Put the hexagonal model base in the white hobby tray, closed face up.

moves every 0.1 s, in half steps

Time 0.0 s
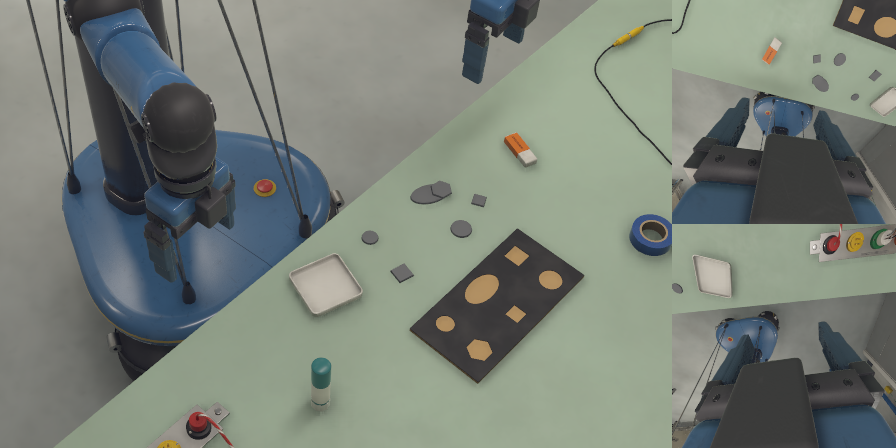C552 R467783455500600500438500421094e435749524 L565778536500600500438500421094e519739598

hold
R500506500 L500504500
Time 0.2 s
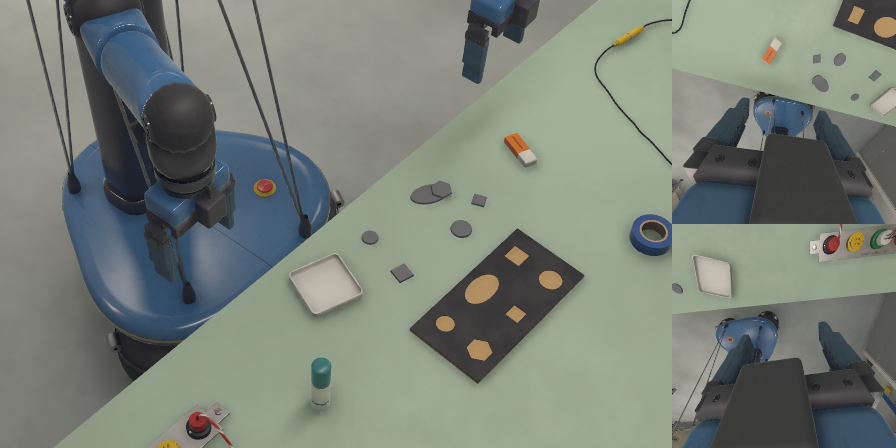C552 R467783455500600500438500421094e435749524 L565778536500600500438500421094e519739598

R500518500e500518500 L500518500e500518500
R500532500e500536500 L499532501e500536500
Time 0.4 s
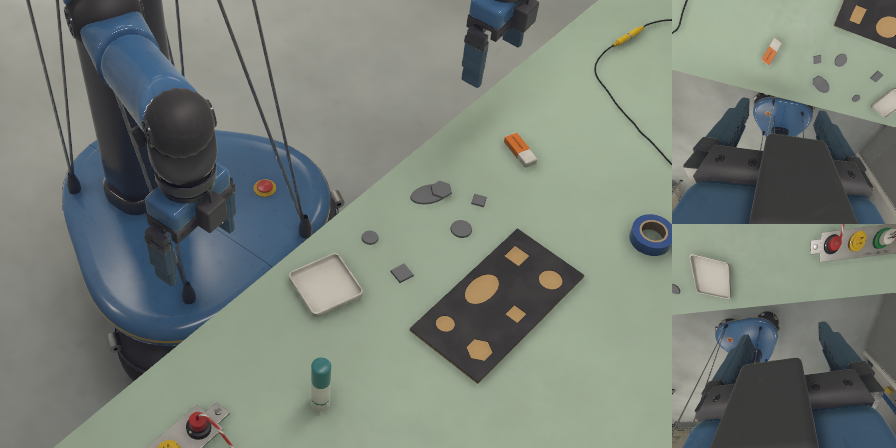C552 R467787455500600500438500421094e435750524 L565781536500600500438500421094e519740598

R500534500e500540500 L500536500e500540500
R500524500e500528500 L501524499e500528500
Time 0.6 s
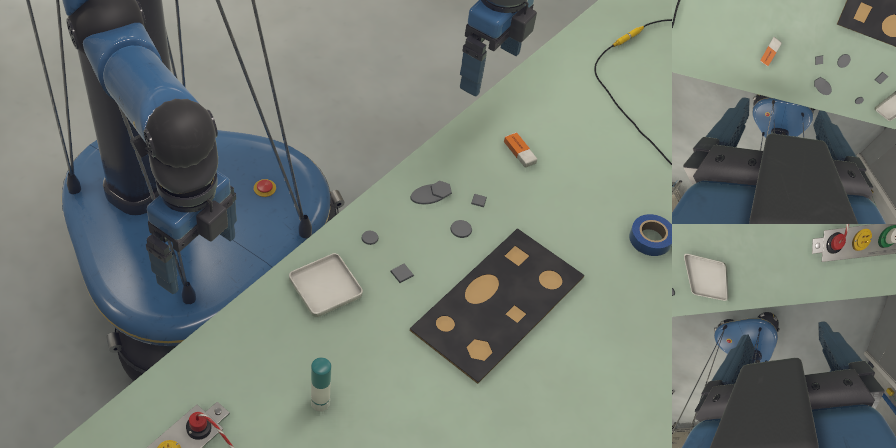C552 R467790455500600500438500421094e435755524 L565785536500600500438500421094e518745598

L500510500
hold
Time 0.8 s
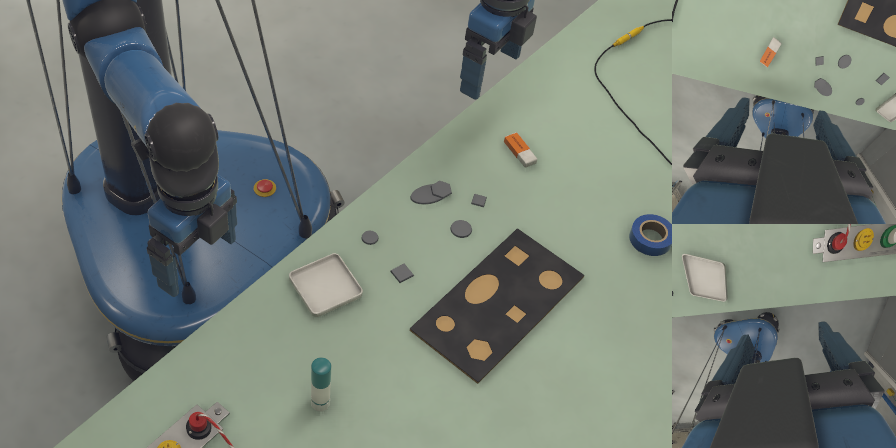C552 R467791455500600500438500421094e435756524 L565786536500600500438500421094e519746598

hold
hold
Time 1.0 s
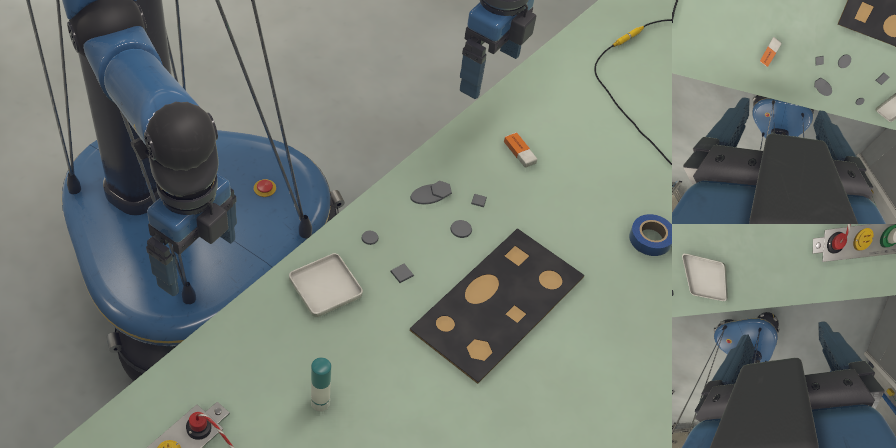C552 R467791455500600500438500421094e435756524 L565786536500600500438500421094e519746598

hold
R517504511500498500460 L507500507
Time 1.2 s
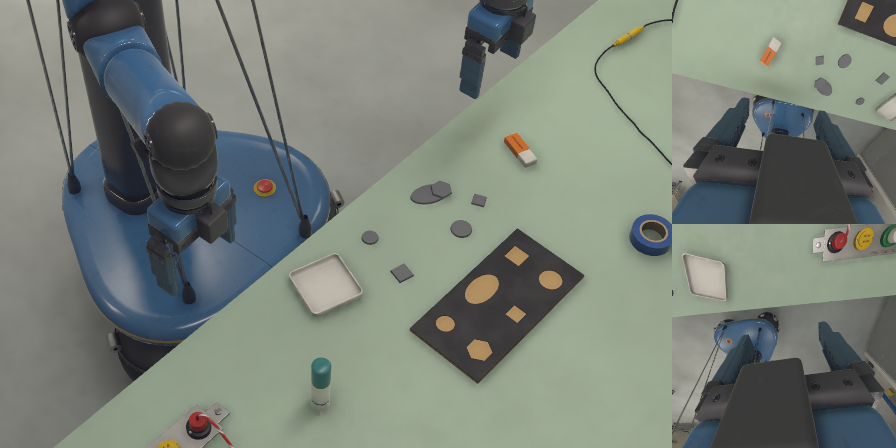C552 R467791455500600500438500421094e435756524 L565786536500600500438500421094e519746598

R537506526500496500460 L515500519
R556508543500494500460 L527500536
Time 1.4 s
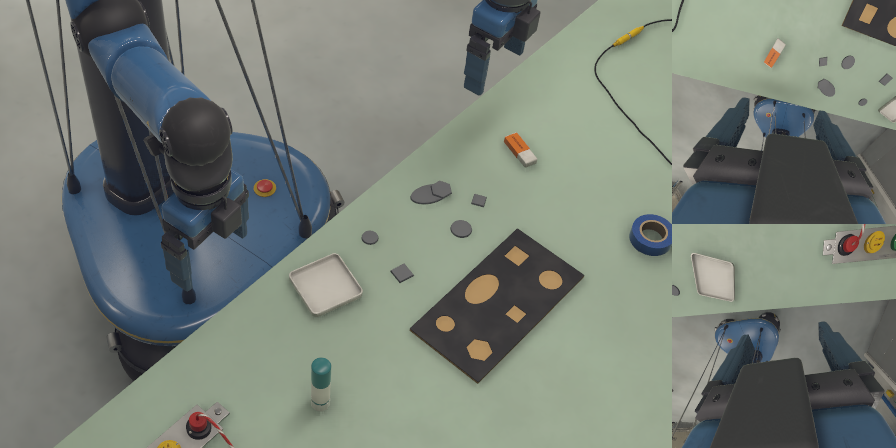C552 R472792458500600500440500420094e436756525 L568786539500600500438500421094e519746599

R573512554500494500500 L536500548
R581514560500494500460 L541500553
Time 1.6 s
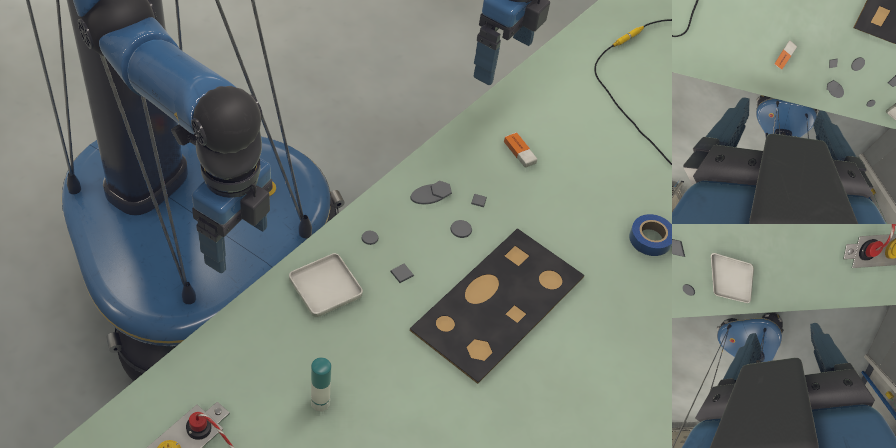C552 R481793465500600500442500419065e438757528 L572786544500600500438500421094e520747601

R581514560500492500470 L539500551
R580516562501492499500 L529500538
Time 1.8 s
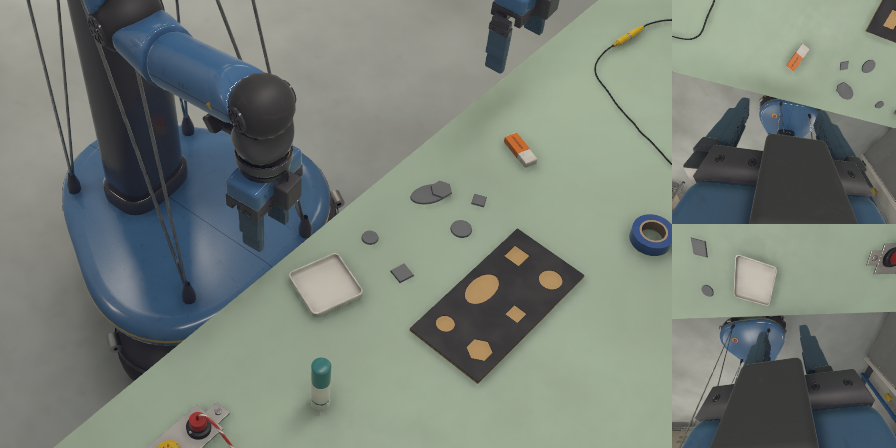C552 R490795472499600500445499417043e440757530 L576786550500600500438500421094e522748604

R580518559501494499500 L517500523
R580518559501494499500 L507498510
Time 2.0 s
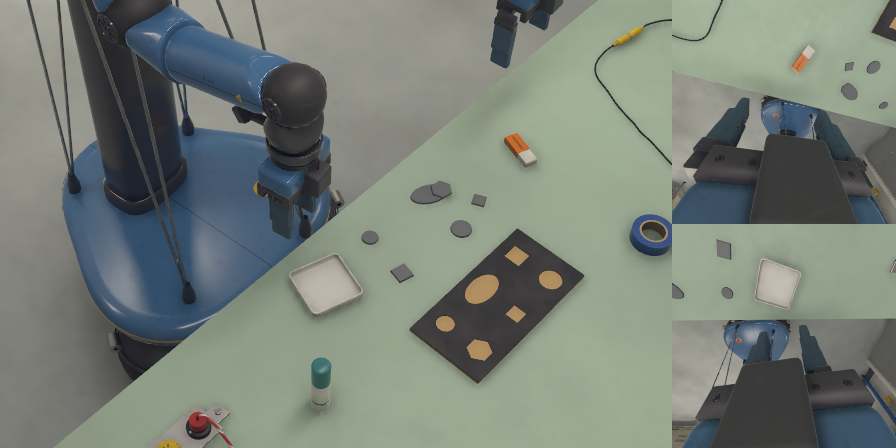C552 R499797478499600500446500416043e443757532 L578786552500600500438500421094e522748605

R580518559500492497500
R580518559499492499500
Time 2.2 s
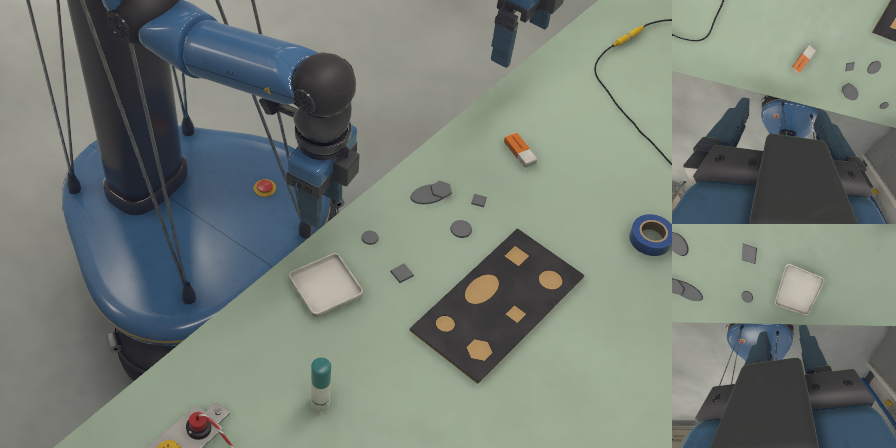C552 R508799485500600500449500414043e446756534 L578786552500600500438500421094e522748605

R580518559500494500500 L500500500
R580522559501494499500
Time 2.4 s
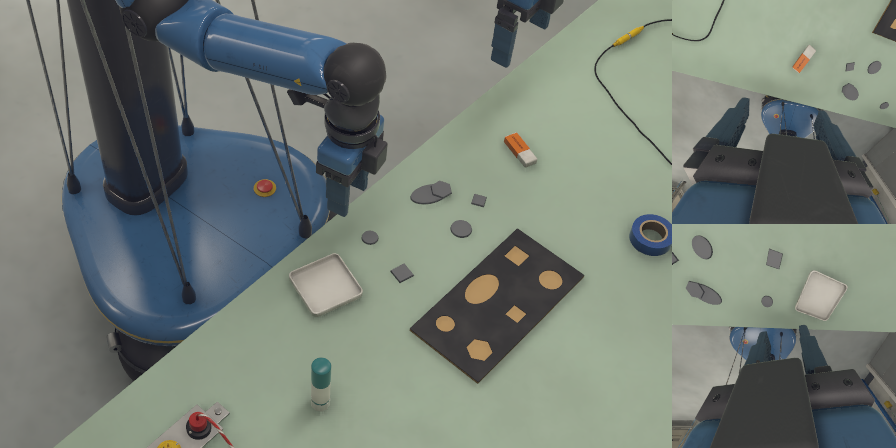C552 R517802492499600500451500413043e450755535 L578786552500600500438500421094e522748605

R580524559501492499500
R580524559501492499500
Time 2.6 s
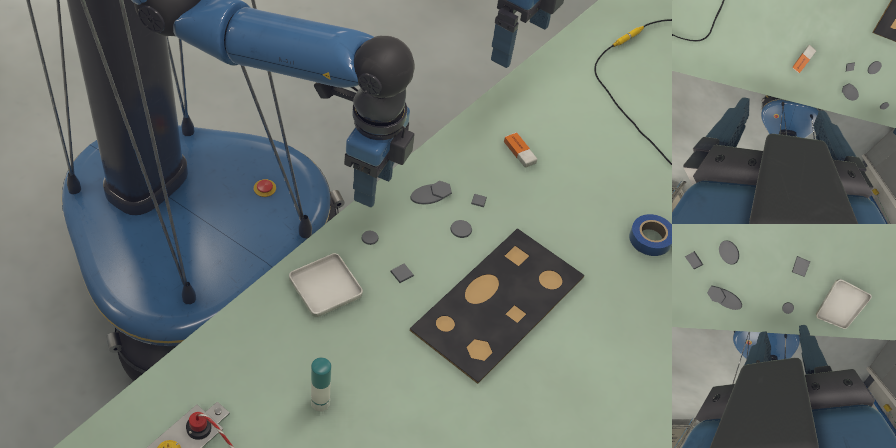C552 R526804498499600500454500411043e455754536 L578786552500600500438500421094e522748605

R579526557499492499500
R576532557499492499500
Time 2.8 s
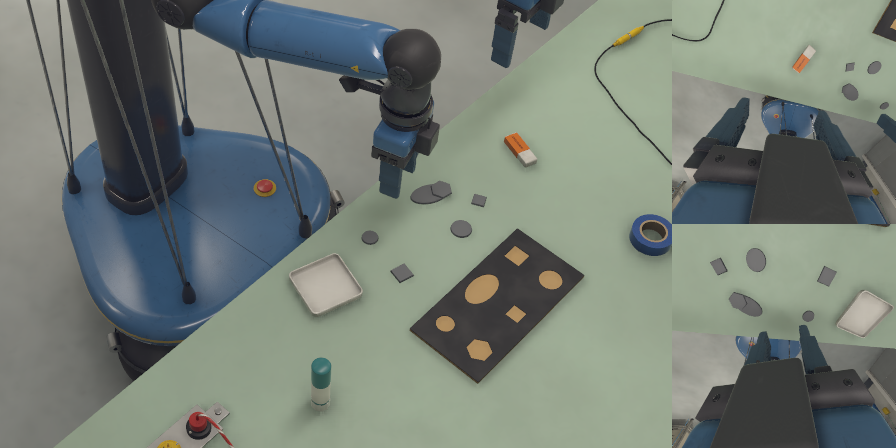C552 R535808505499600499456499410043e460751537 L578786552500600500438500421094e522748605

R574534556501494499500
R569538550501494499500
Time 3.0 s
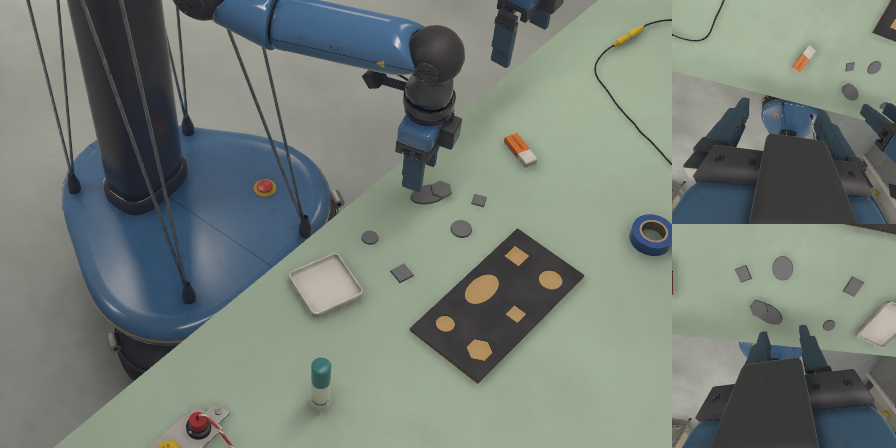C552 R543812511499600500458500409043e467748538 L578786552500600500438500421094e522748605

R558540542500492497500
R538532527
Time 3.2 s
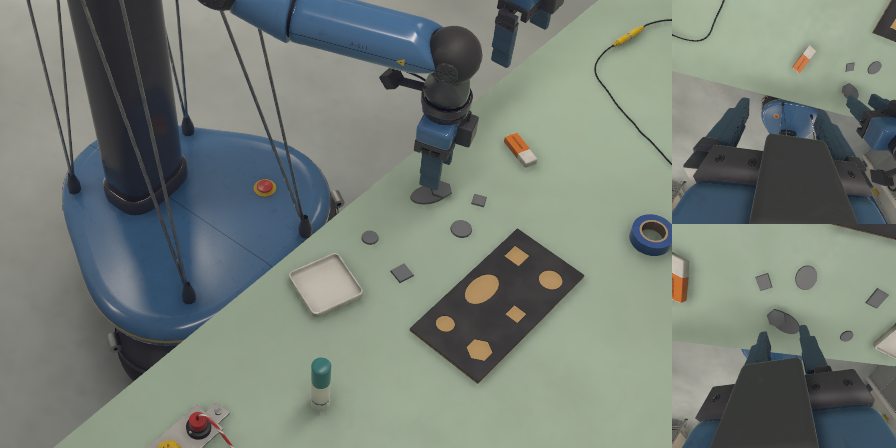C552 R549817515500600500461500408043e472745538 L578786552500600500438500421094e522748605

R522522514501498499500
R510512504500498500500
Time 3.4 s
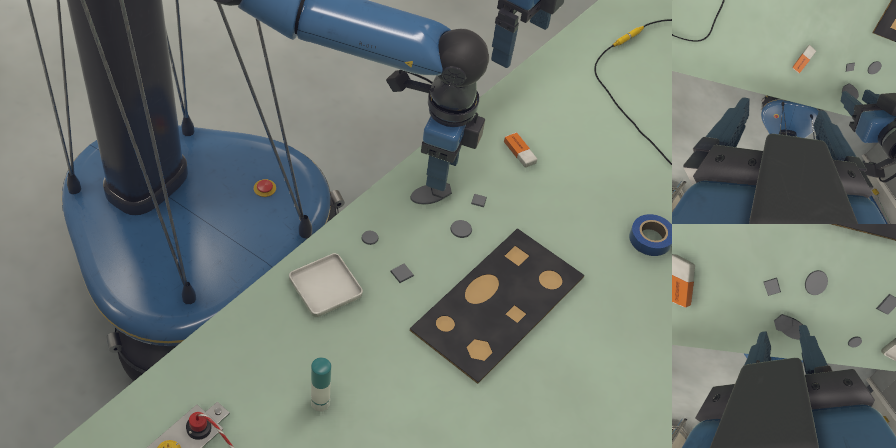C552 R551819516500600500461500408043e475742538 L578786552500600500438500421094e522748605

hold
hold
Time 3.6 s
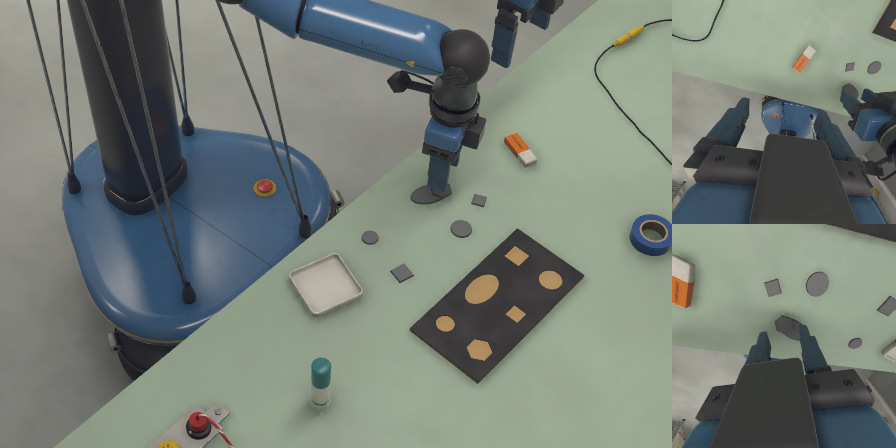C552 R551819516500600500462500408043e476742539 L578786552500600500438500421094e522748605

hold
hold
R500512500
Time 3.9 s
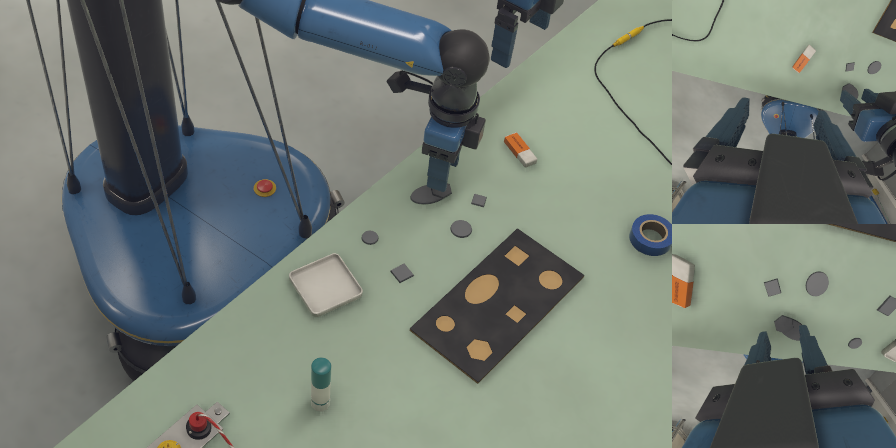C552 R551819516500600500462500408043e476742538 L578786552500600500438500421094e522748605

R501524499500502500500
R501532499
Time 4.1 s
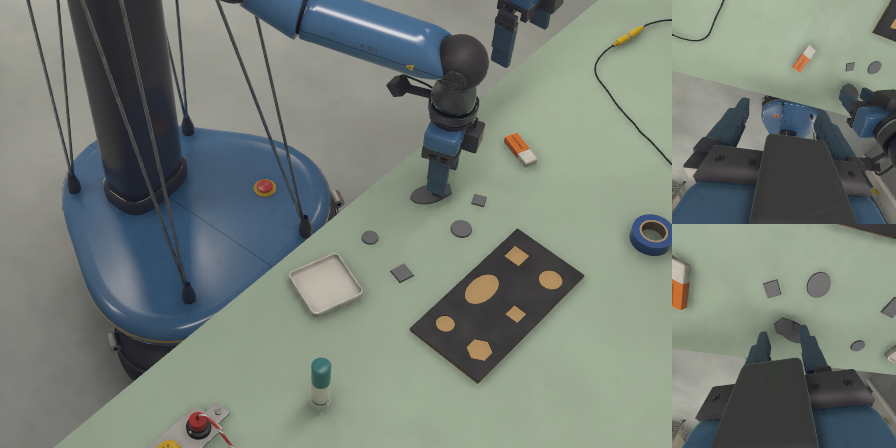C552 R551821516500600500462500408043e477741538 L578786552500600500438500421094e522748605

R499534499501502499500
R500524500
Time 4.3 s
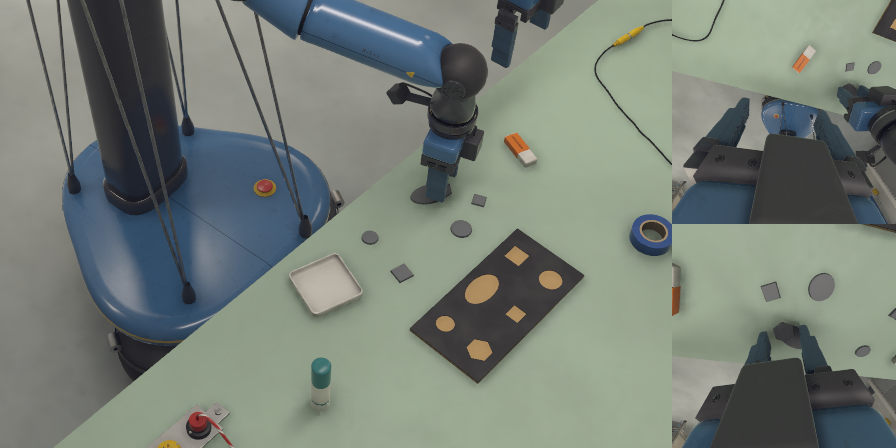C552 R551826516500600500461500408043e479739537 L578786552500600500438500421094e522748605

R500512500
R500504500
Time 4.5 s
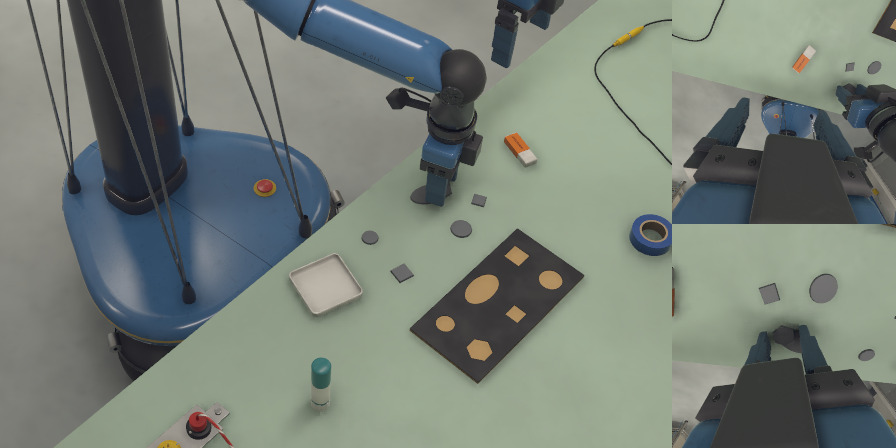C552 R551827516500600501461501408043e480739537 L578786552500600500438500421094e522748605

hold
R500500500500500500479
